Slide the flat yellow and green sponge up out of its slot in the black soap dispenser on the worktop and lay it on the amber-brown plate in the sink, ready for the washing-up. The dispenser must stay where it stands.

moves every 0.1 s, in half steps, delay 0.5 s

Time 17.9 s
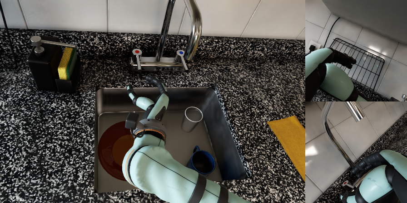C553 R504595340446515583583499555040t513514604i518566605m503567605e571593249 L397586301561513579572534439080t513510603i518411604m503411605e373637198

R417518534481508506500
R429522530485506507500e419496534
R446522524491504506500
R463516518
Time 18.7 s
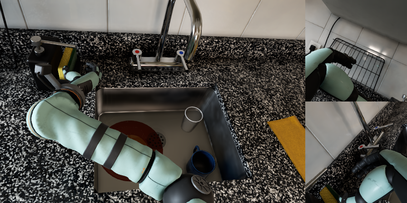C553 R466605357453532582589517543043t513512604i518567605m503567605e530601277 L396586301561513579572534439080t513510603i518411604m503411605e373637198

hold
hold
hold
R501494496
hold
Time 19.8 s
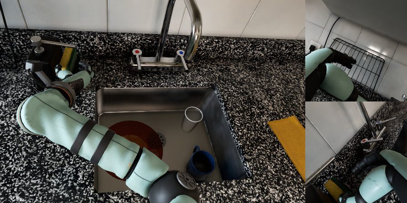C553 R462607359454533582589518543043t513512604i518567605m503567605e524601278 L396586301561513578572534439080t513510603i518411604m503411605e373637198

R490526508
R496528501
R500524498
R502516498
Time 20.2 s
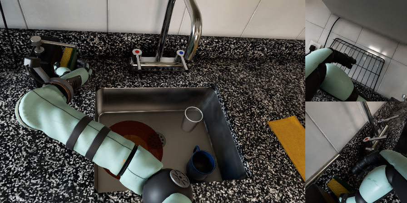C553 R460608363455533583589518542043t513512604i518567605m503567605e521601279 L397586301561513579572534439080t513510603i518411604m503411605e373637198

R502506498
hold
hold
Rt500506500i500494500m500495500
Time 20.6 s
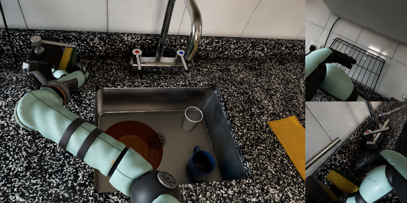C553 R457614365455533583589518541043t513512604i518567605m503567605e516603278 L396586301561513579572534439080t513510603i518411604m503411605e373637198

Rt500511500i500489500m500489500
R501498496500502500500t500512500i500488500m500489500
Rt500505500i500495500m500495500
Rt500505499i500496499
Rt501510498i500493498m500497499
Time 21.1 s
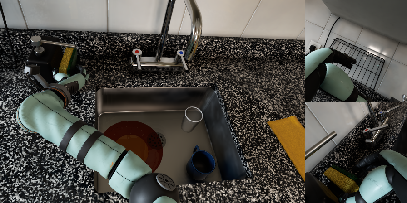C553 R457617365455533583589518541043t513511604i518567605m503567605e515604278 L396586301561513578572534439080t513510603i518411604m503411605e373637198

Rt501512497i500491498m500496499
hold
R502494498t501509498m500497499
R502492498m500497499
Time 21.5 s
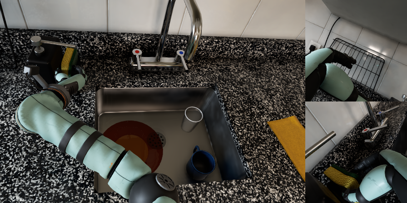C553 R457617365456533583590518540026t513519605i518558606m503558605e515604278 L396586301561513578572534439080t513510603i518411604m503411605e373637198

R502484498i499494498
R502474498t500507498m500497499
R502464500m500496499e507482513
R502456500e507476515
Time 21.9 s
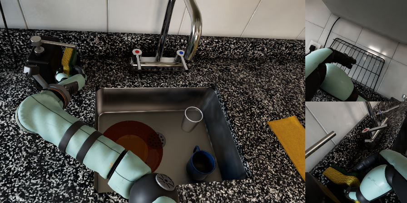C553 R457617365456533583590518540018t513525603i518554605m503556605e515604278 L396586301561513578572534439080t513510603i518411604m503411605e373637198

R502452498
R502450498i500494499
R503462497
R503472497t501507498
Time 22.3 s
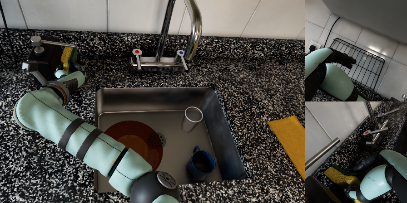C553 R457613365456533583590518540015t513527603i517554605m503555605e515603278 L396586301561513578572534439080t513510603i518411604m503411605e373637198

R502484498i500494498
hold
hold
R516498499
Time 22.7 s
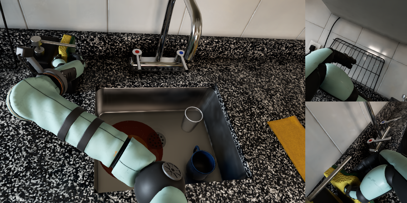C553 R457604365456533583590518540014t513527603i517553605m503554605e517598281 L396586301561513578572534439080t513510603i518411604m503411605e373637198

R534496497
R554496496
R567496496503498497500
R567496489512492489500e567506479
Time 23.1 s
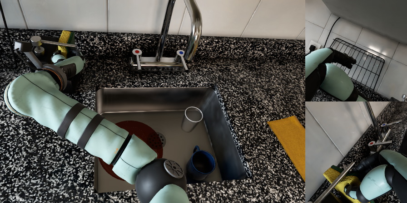C553 R458601365456533583590518540014t513527603i518552605m503554605e517597282 L396586301561513578572534439080t513510603i518411604m503411605e373637198

R562496483520486479500
R552498476526480470500
R541500471531476463500
R536502466530474459500
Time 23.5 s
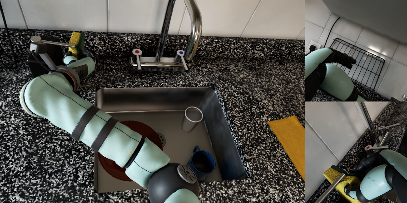C553 R466601365456533583590517541014t513527603i518552605m503554605e523598281 L396586301561513578572534439080t513510603i518411604m503411605e373637198

R533504462527472455500
R530504461523470454500
R528506459521470455500
R528508459519470455500
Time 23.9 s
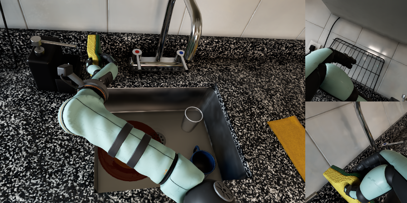C553 R479601361451528583585494552014t513527603i518552605m503554605e539599274 L397586301561513578572534439080t513510603i518411604m503411605e373637198

R526508460515468454500
R524510462512466452500
R524512462510466453500
R525514464506466454500
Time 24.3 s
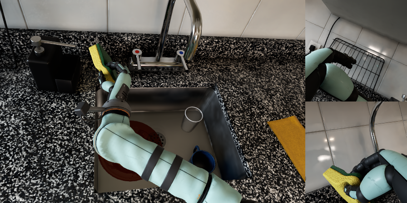C553 R486602353444531577563456564014t513527603i518552605m503554605e555597265 L397586301561513578572534439080t513510603i518411604m503411605e373637198

R523516466504464454500
R520520471502462454500
R517524474501462457500
R510522479501466465500
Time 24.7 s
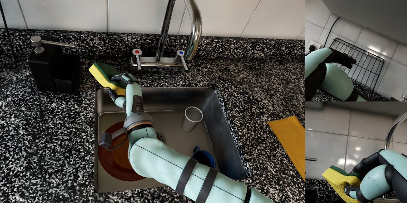C553 R492606344440544566526432569014t513527603i518552605m503554605e568589257 L397586301561513578572534439080t513510603i518411604m503411605e373637198

R505520487498472472500e498560472
R508520490496476474500e486598464
R514524491498472472500
R512532489497462468500
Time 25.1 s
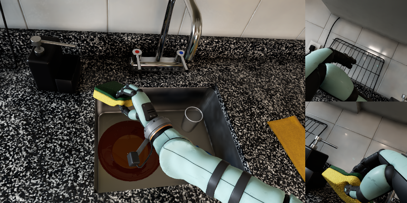C553 R497611337442563551482429568014t513527603i518552605m503554605e575578251 L397586301561513578572534439080t513510603i518411604m503411605e373637198

R506534490496456464500
R505536493496452464500
R503538493495450466500
R501536496495450466500
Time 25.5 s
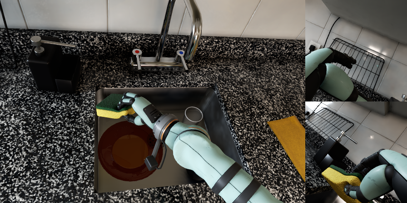C553 R499618334449577538452437562014t513527603i518552605m503554605e575589245 L397586301561513578572534439080t513510603i518411604m503411605e373637198

R501536496495450468500
R502536498494448473500
R500540498495452477500
R498544498496458480500
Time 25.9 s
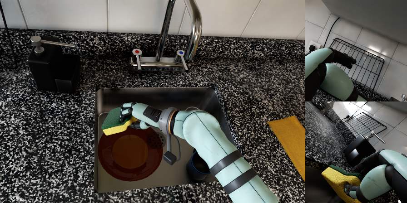C553 R502627332460589521421455541014t513527603i518552605m503554605e570596248 L397586301561513578572534439080t513510603i518411604m503411605e373637198

R499550496497472486500
R499552496498488492500
R503548497
R506546499
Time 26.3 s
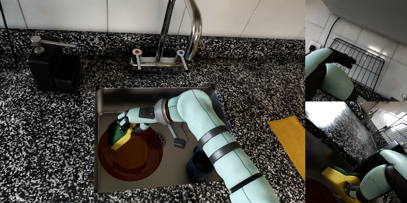C553 R503636331475597505403475507014t513527603i518552605m503554605e562594261 L397586301561513579572534439080t513510603i518411604m503411605e373637198

R512544499
R518542498
R522540499
R525538501
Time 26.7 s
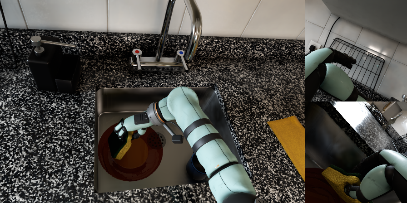C553 R503646331483598499402483491014t513527603i518552605m503554605e553596268 L397586301561513579572534439080t513510603i518411604m503411605e373637198

R523536501
R523534501
R518528500
R512520499
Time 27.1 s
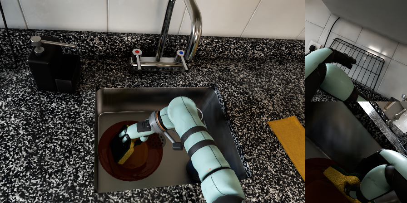C553 R506658331483599499402483491013t513527603i518552605m503554605e549600268 L397586301561513579572534439080t513510603i518411604m503411605e373637198

R506510499
hold
hold
hold
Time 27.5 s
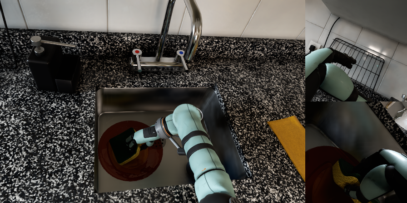C553 R512667332483598499402483491013t513527603i518552605m503554604e545603269 L397586301561513578572534439080t513510603i518411604m503411605e373637198

hold
R498498498
hold
hold
R498496498
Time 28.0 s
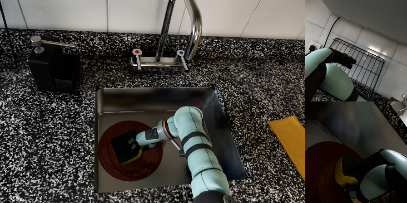C553 R513669332483599499402483491013t513527603i518552604m503553604e542603270 L397586301561513578572534439080t513510603i518411604m503411605e373637198

R500496498t500504499i500498499m500501500
R503496497t500493501i500508501m500509501
R507492494t500482501i500518501m500515501
R509490494t500481500i500519500m500516501
R511488494t500484499i500516499m500516500
R514486491t500493500i500507500m500508500
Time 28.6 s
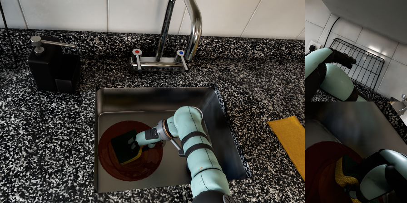C553 R513669332483599499402483491013t513527603i518552604m503553604e542603270 L397586301561513578572534439080t513510603i518411604m503411605e373637198

R514480491i500501500m500503500
R515472493m500499500e525486493
R507458494e531480491
R501444494e532480487
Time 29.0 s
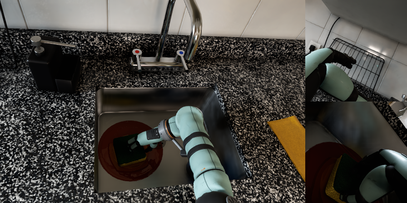C553 R514668331483599499402483491036t513515605i518564606m503564605e544603270 L397586301561513578572534439080t513510603i518411604m503411605e373637198

R499428488e541474483
R499414484504500499500
R499412476514502499500
R499416467524504499500
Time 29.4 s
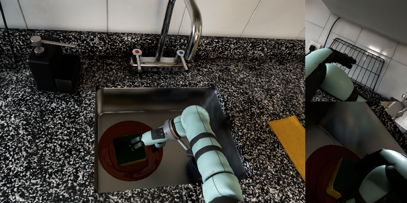C553 R518665330483599499402483491056t513505604i518574605m503574605e549601268 L397586301561513578572534439080t513510603i518411604m503411605e373637198

R499420457530506498500
R498426451532506495500
R496432446534504495500
R497438439532504497500
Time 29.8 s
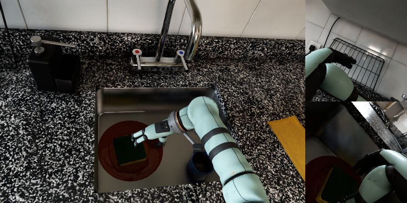C553 R518652329484599500402484491056t513505605i518573605m503573605e559595263 L397586301561513578572534439080t513510603i518411604m503411605e373637198

R497446439530504498500
R496458444526504496500
R496470454520502498500
R497478468514502499500
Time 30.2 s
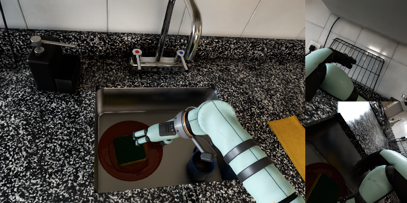C553 R518633321488597522401490492056t513505605i518573605m503573605e574587249 L397586301561513578572534439080t513510603i518411604m503411605e373637198

R498488482
R499494494502500500500
hold
hold
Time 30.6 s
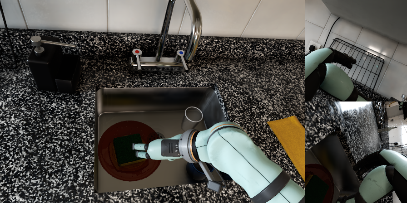C553 R518621309492589544400495494056t513505605i518573605m503573605e583577233 L397586301561513578572534439080t513510603i518411604m503411605e373637198

hold
hold
hold
hold
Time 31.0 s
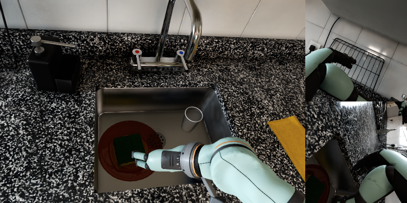C553 R517618304493586550400496495056t513505605i518573605m503573605e585573227 L397586301561513578572534439080t513510603i518411604m503411605e373637198

hold
hold
hold
hold
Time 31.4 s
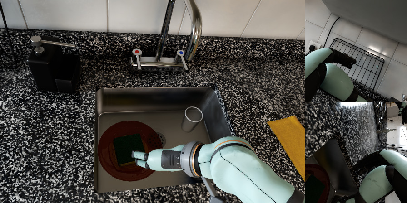C553 R517618305493586550400496494056t513505605i518573605m503573605e585573228 L397586301561513578572534439080t513510603i518411604m503411605e373637198

hold
hold
hold
hold
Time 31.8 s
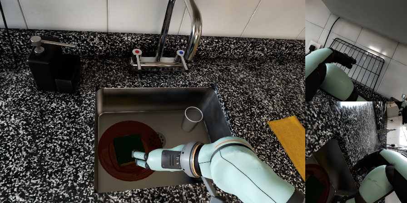C553 R517618305493586550400496494056t513505605i518573605m503573605e585573228 L397586301561513578572534439080t513510603i518411604m503411605e373637198

done
